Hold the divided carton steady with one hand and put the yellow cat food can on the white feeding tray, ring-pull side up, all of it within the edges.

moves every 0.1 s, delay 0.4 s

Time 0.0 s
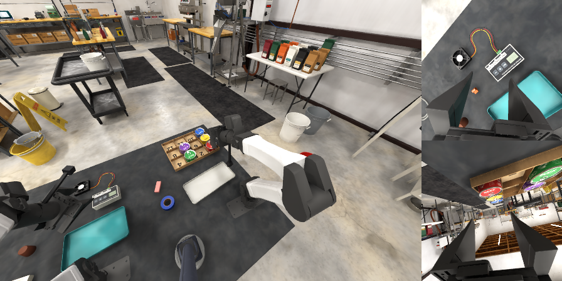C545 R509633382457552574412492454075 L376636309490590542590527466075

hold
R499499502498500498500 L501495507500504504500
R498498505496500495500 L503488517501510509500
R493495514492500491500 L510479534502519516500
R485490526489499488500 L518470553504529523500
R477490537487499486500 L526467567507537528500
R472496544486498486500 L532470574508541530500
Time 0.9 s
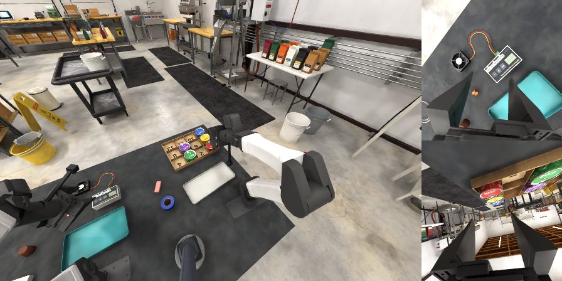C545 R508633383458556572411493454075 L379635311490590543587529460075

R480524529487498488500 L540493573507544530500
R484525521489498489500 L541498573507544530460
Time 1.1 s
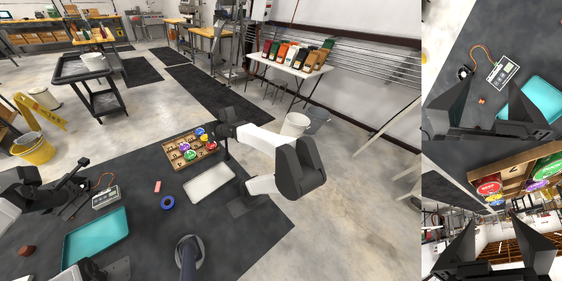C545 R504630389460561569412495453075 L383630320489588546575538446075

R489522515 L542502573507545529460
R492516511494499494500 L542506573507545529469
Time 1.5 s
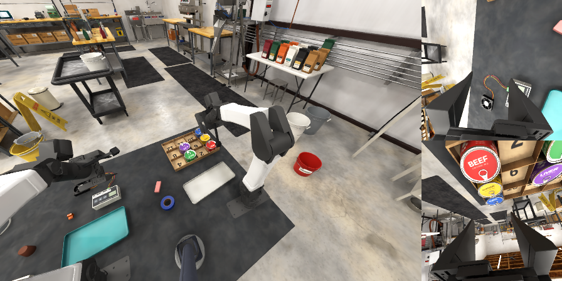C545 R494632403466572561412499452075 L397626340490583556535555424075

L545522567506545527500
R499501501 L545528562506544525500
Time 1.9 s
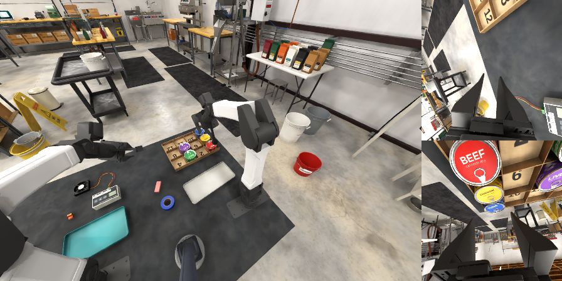C545 R491638407469578555413500451075 L410628360496578562488561422030

R499500502500499498500 L528528535503526513500
L521522527502518509500
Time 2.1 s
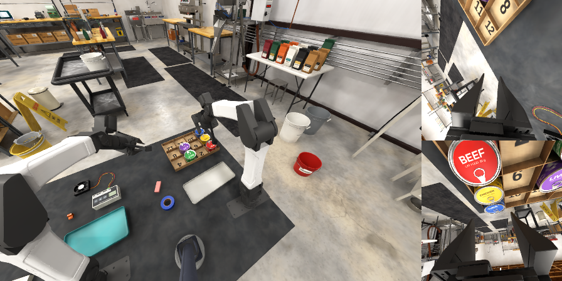C545 R491638407469578555413500451075 L417631371501577564465560428030

L514515519
L509508512501507503500
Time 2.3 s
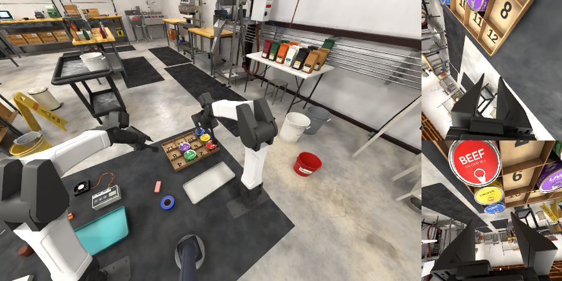C545 R491638407470578554413500451075 L422634378504576565450558435030

hold
hold
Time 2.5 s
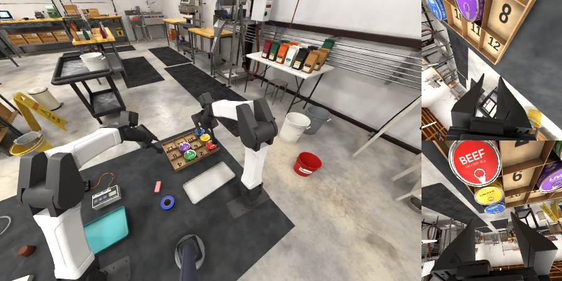C545 R491638407470578554413500451075 L428640385508576565435553446030

hold
hold
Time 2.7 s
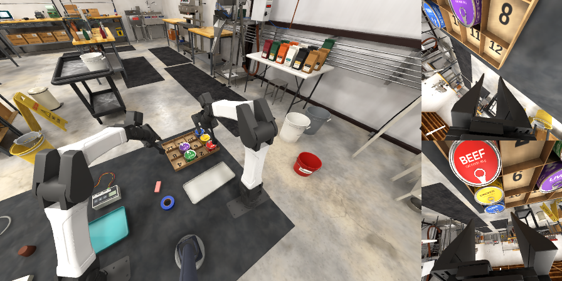C545 R491638407470578554413500451075 L430643388509575565430551451030

L505507502
L504513503500500500500
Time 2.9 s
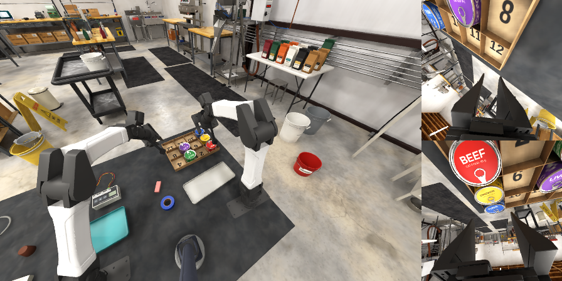C545 R491638407470578554413500451075 L431643390510575565428551452030

L503521504500498501500
L504531505
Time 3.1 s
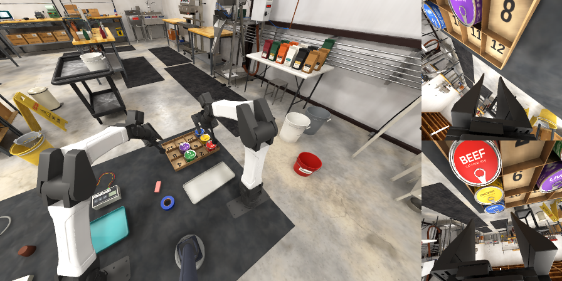C545 R491638407470578554413500451075 L431642390510575566428551453030

L504542504500497501500
L505549501
R499501502 L504550498497498501497
R497504503501501500500 L503543498
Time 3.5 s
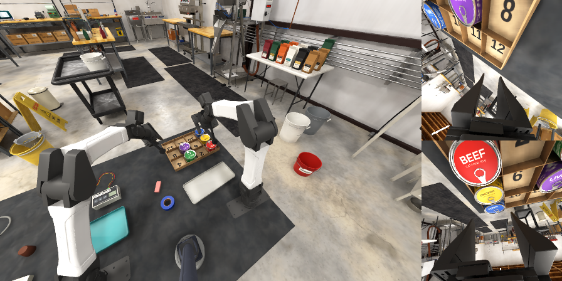C545 R491638407470578554413500451075 L431642390510574566428551453030

R496508503502502501500 L503534500499499501497
R496511503504503502500 L502526500
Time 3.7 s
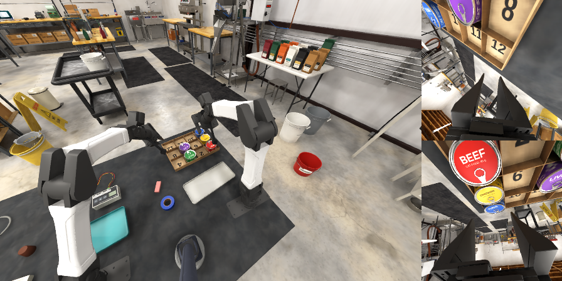C545 R491638407470578554413500451075 L431645391509573567428551453030

R496515503504503503500 L502521500499499500497
R499521500 L502519499
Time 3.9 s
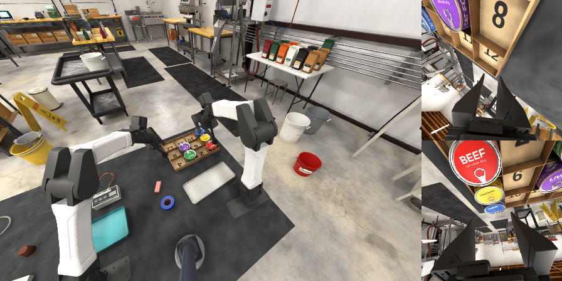C545 R491638407470578554413500451075 L431652390508575566428550452027

R499522500501503501500 L502517499498499500497
R499520501
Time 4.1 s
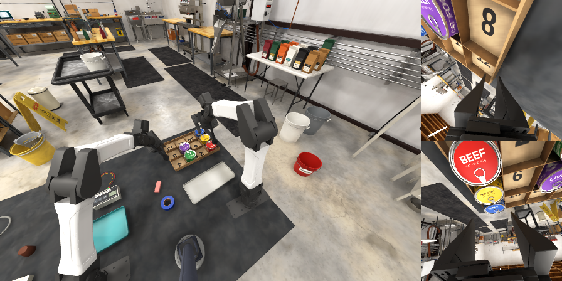C545 R490638408470578555413500451075 L431656389507576565428549451024

R499518501501502500500 L502515498498500500497
R499517500500501500500
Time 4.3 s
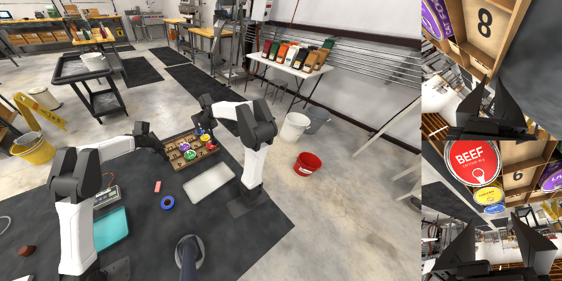C545 R490640408469577556412500452075 L431658390507575565428549451021

R500516499499501499500 L502515498498500500497
R500513499
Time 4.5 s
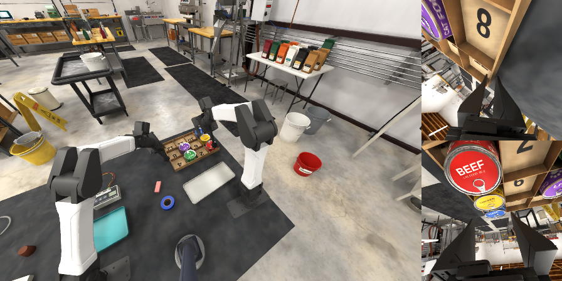C545 R490643407470577556412500452075 L431658390507575565428550451018

R499511499 L502515498498500500497
hold
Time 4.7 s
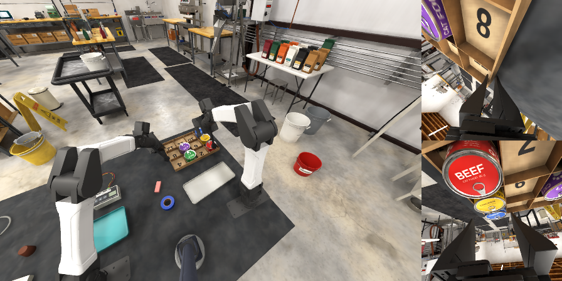C545 R490645407470576557412500453075 L431658390507575565428549451015

hold
hold
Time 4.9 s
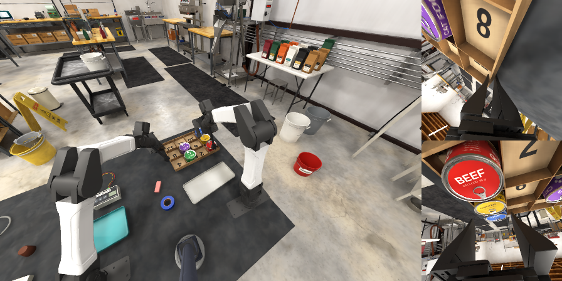C545 R490646407470576557412500453075 L431658390507575566428550451013

R500511500
R500512502500501499500
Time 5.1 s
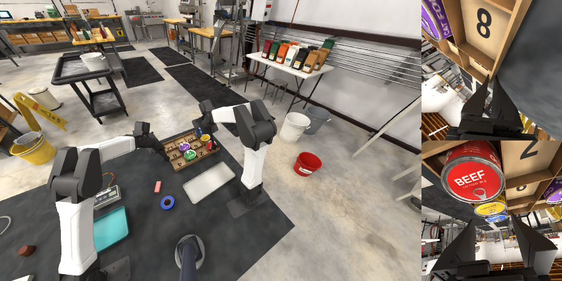C545 R490646407470576557412500453075 L431658390507575566428550451012

R500516502
R500520502
R501523500
R501525499
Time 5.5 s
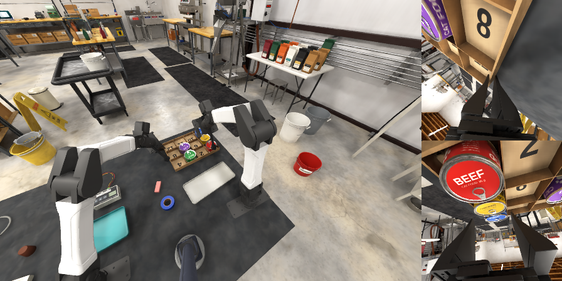C545 R490646407470576557412500453075 L431658390507575566428550451012

R501521498499500499500
R501516498
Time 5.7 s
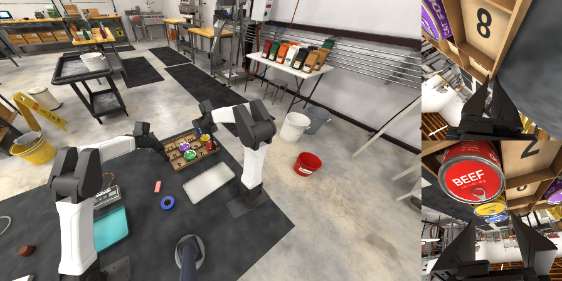C545 R490647408470576558411500453075 L431658390507575566428550451012

R501510499500500499500
R500508500
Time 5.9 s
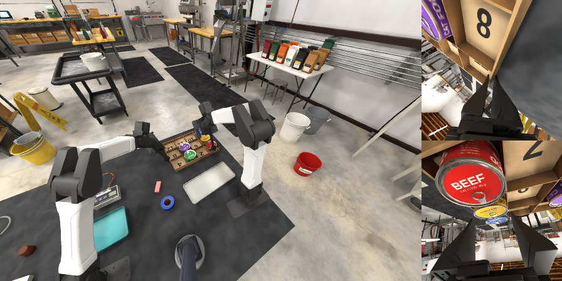C545 R490649408470576558411500454075 L431658390507575566428550451012

R500507500
hold
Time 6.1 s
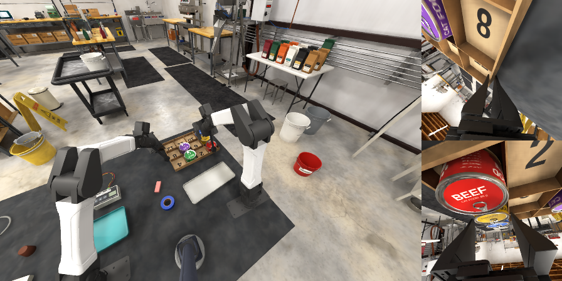C545 R491652407470577557411500454075 L431658390507575566428550451012

hold
R498494506503499501500
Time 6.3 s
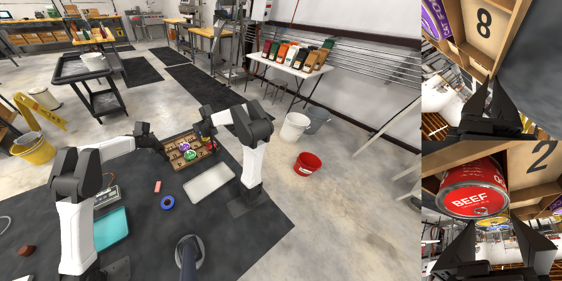C545 R491653407470577557411500454075 L431658390507575566428550451012

R495482512506499504483
R495480513
R494480512506498504500
hold
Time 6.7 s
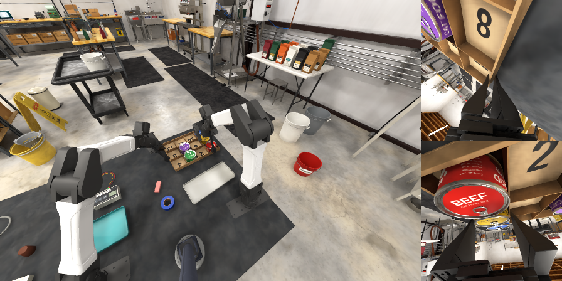C545 R490653407470576557411500454075 L431658390507575566428550451012

hold
R498484504502499502500
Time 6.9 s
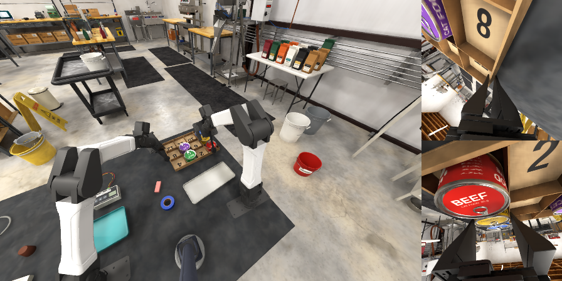C545 R491652408470576558412500453070 L432658390507575566428550451012

R501482499500500501490
R503475495498500500500
R504464494498500500500
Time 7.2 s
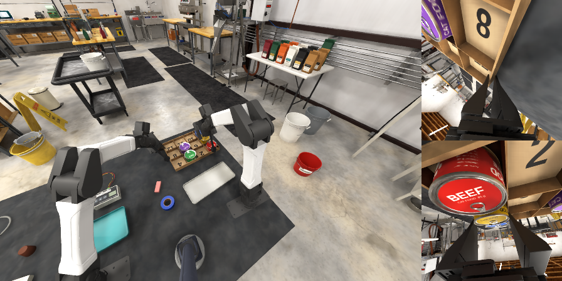C545 R490651409469575558412500453065 L432658390507575566428550451012

R503449492499501500500
R503438489499502500500
R504438478500504501500
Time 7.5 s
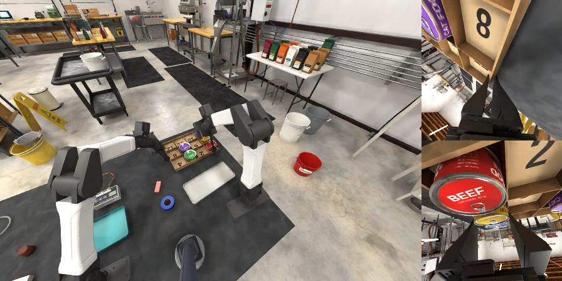C545 R490651408469575558412500453065 L432658390507575566428550451012

R506445466501506501500
R509465449501507501500
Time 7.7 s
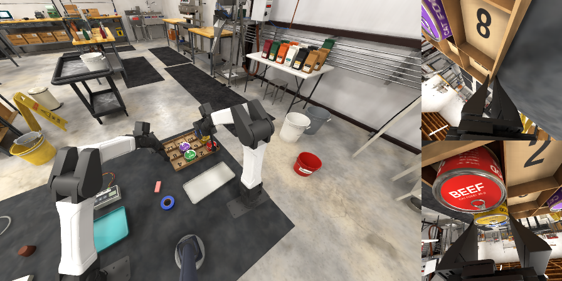C545 R490649408469576557412500453065 L432658390507575566428550451012

R512485435499506500500
R516504426497507499500
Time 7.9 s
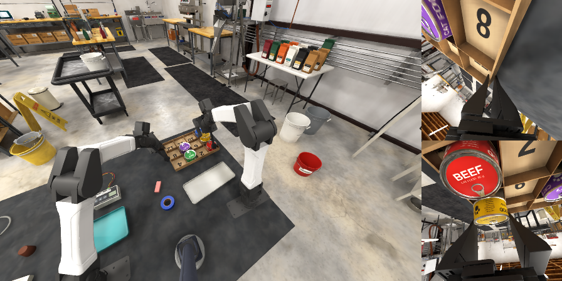C545 R491642407469576557412500453065 L432658390507575566428550451012

R520514423495508497500
R520513426496509497500
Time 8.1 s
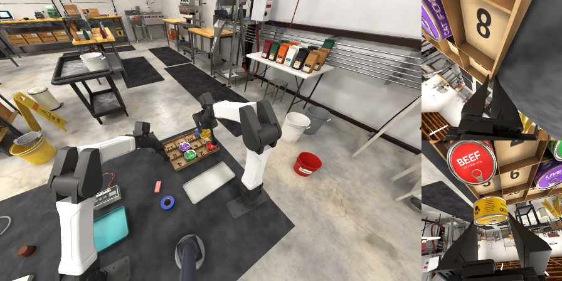C545 R491634405469575558411500454065 L432658390507575566428550451012

R519508430498509498500
R520504433500510499500
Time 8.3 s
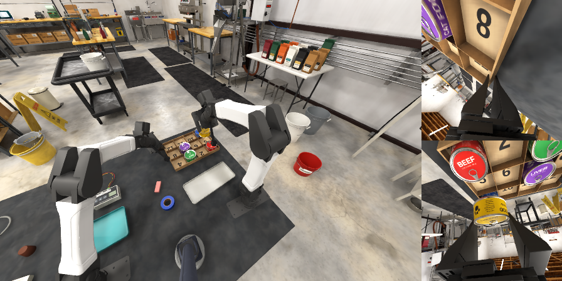C545 R491628397469573561411499455065 L432658390507575566428550451012

R520505435500511500500
R520508437500511500500
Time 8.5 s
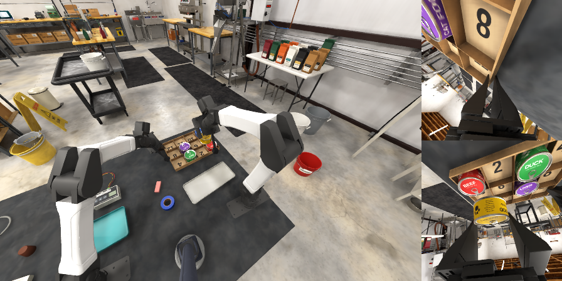C545 R493630385470575559410499456065 L432658390507575566428550451012

R518511439501510500500
R515515445501509501500
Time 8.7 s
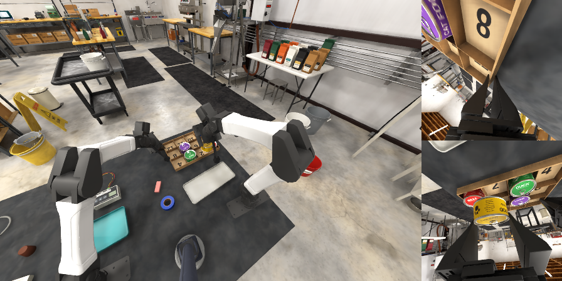C545 R494631373472577558410499457065 L432658390507575566428550451012

R511518452501508502500
R509521465501506502500
